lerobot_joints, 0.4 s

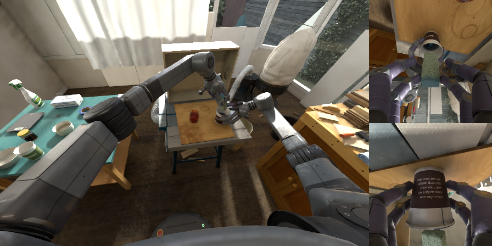R joints 38 43 -25 44 -75 85 -10, 719 -364 59, 21 79 -58, -97 26 0, 68, tips 22 -45 175, 22 42 176, -22 45 176, -22 -48 176. L joints 81 -7 -73 44 -95 67 60, 706 -306 225, 14 -51 -85, 97 26 0, 60, tips 22 40 176, 22 -40 176, -22 -30 177, -22 30 177. Torso joints 680. Camera 129 -11 662, 68 -9 -73, -14 -99 0
{"right_j1.pos": 37.5, "right_j2.pos": 43.2, "right_j3.pos": -24.6, "right_j4.pos": 44.0, "right_j5.pos": -75.4, "right_j6.pos": 85.2, "right_j7.pos": -9.9, "right_grip.pos": 45, "right_thumb_x.pos": 22.1, "right_thumb_y.pos": -45.1, "right_thumb_z.pos": 175.5, "right_index_x.pos": 22.1, "right_index_y.pos": 42.2, "right_index_z.pos": 175.7, "right_middle_x.pos": -22.1, "right_middle_y.pos": 45.3, "right_middle_z.pos": 175.7, "right_ring_x.pos": -22.1, "right_ring_y.pos": -48.4, "right_ring_z.pos": 176.2, "left_j1.pos": 80.6, "left_j2.pos": -6.5, "left_j3.pos": -72.8, "left_j4.pos": 43.5, "left_j5.pos": -94.6, "left_j6.pos": 67.3, "left_j7.pos": 60.4, "left_grip.pos": 40, "left_thumb_x.pos": 22.1, "left_thumb_y.pos": 39.8, "left_thumb_z.pos": 176.0, "left_index_x.pos": 22.1, "left_index_y.pos": -39.6, "left_index_z.pos": 176.1, "left_middle_x.pos": -22.1, "left_middle_y.pos": -29.9, "left_middle_z.pos": 176.6, "left_ring_x.pos": -22.1, "left_ring_y.pos": 30.0, "left_ring_z.pos": 176.6, "t1.pos": 680.1}

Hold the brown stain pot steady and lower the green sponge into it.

{"right_j1.pos": 37.5, "right_j2.pos": 43.2, "right_j3.pos": -24.6, "right_j4.pos": 44.0, "right_j5.pos": -75.3, "right_j6.pos": 85.2, "right_j7.pos": -9.9, "right_grip.pos": 35, "right_thumb_x.pos": 22.1, "right_thumb_y.pos": -43.3, "right_thumb_z.pos": 175.2, "right_index_x.pos": 22.1, "right_index_y.pos": 36.7, "right_index_z.pos": 175.4, "right_middle_x.pos": -22.1, "right_middle_y.pos": 39.7, "right_middle_z.pos": 175.0, "right_ring_x.pos": -22.1, "right_ring_y.pos": -39.6, "right_ring_z.pos": 175.5, "left_j1.pos": 78.6, "left_j2.pos": -7.0, "left_j3.pos": -73.5, "left_j4.pos": 42.6, "left_j5.pos": -95.0, "left_j6.pos": 65.2, "left_j7.pos": 59.2, "left_grip.pos": 40, "left_thumb_x.pos": 22.1, "left_thumb_y.pos": 40.0, "left_thumb_z.pos": 176.1, "left_index_x.pos": 22.1, "left_index_y.pos": -40.0, "left_index_z.pos": 176.1, "left_middle_x.pos": -22.1, "left_middle_y.pos": -27.1, "left_middle_z.pos": 176.1, "left_ring_x.pos": -22.1, "left_ring_y.pos": 27.1, "left_ring_z.pos": 176.1, "t1.pos": 680.0}
